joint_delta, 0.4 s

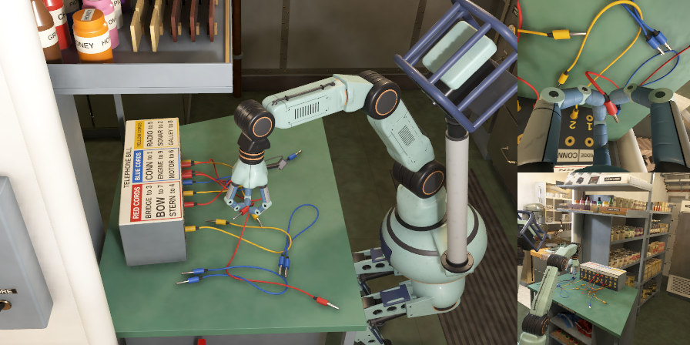R joints -28 14 64 -1 82 -59, 501 256 111, 7 15 -99, 5 99 15, 6, tips 0 -7 130, 11 11 132, -10 -1 130. Torso joints 47. Base. Camera 521 1277 1112, -4 -76 -65, -100 3 2

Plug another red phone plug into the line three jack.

R593445594554362746494t500510493i482486485m515497489 B500500500
